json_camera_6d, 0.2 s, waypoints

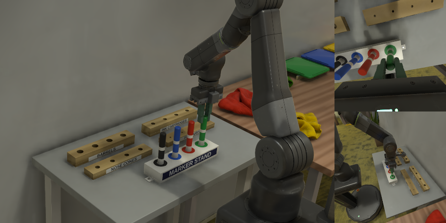R 128 24 1812, -8 89 45, 79 -22 57, 20. Base. Camera 960, 8 -89 -44
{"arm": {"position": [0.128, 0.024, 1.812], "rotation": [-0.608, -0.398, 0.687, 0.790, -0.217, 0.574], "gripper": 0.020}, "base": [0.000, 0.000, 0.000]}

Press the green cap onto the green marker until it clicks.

{"arm": {"position": [0.127, 0.034, 1.816], "rotation": [-0.600, -0.400, 0.693, 0.796, -0.212, 0.567], "gripper": 0.009}, "base": [0.000, 0.000, 0.000]}
